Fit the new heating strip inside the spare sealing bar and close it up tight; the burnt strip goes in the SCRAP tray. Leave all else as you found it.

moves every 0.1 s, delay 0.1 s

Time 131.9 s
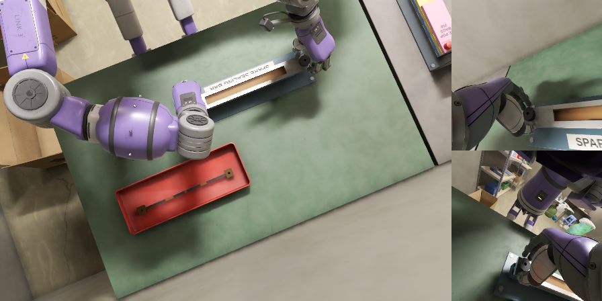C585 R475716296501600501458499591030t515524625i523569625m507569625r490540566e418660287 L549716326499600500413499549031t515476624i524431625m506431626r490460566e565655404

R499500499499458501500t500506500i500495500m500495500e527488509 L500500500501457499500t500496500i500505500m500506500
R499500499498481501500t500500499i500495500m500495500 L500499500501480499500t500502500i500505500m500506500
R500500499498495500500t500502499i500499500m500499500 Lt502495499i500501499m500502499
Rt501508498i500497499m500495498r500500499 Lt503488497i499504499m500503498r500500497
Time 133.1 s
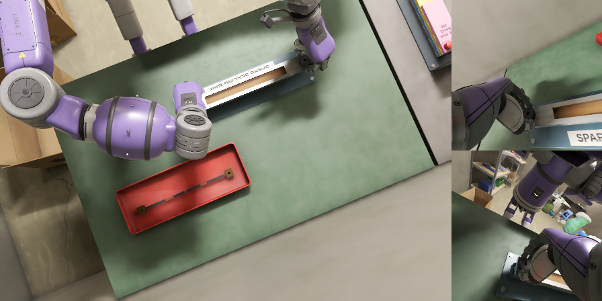C585 R475716296499600499504501600020t515528624i523564625m507563625r490541560e408658285 L549716326500600501444499583020t515472624i524437625m506438624r490459559e564659416

R500501500501550499500r500501497 L500500500499550501500r500499498
R500500500500548499500 L500500500499548501500
R500500500500546500500e462489503 L500500500500546500500
R500501500500545499500r500501499 L500500500500545500500r500499499
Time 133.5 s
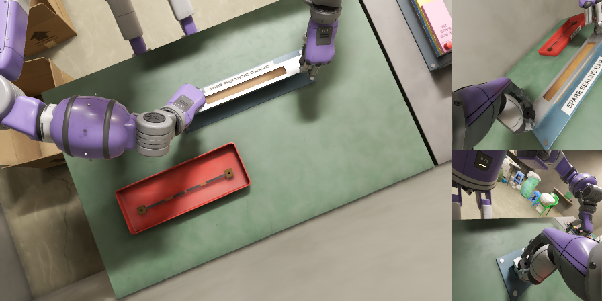C585 R475716295499600499561501579020t515528624i523564625m507562625r490542557e394657285 L549716326500600501502499600020t515472624i524436626m506438625r490458557e562661423

R500501500500545499500e474473506 L500500500500545500500
R500501500500543500500e486463508 L500500500499544500500
R501501500500537500500 L500500500499539500500
R500500500500532499500 L499500501500533501500
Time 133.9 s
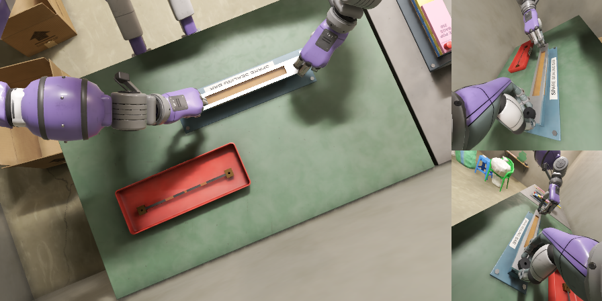C585 R475716295499600499597501523020t515528625i523564625m507562625r490543556e383642288 L549716326500600500565500576020t515471624i524436626m506437625r490457556e564658415

R500500500501529499500e502477506 L499500501500529500500
R500501501501529500500 L500500501500529500500e504493475
R500501501500532500500t502515496i499494499m499494498r500501499 L500500501500532500500
R501501500500535500500t502516495i499494498m499493497 L500500501500535500500t500486496i498509497
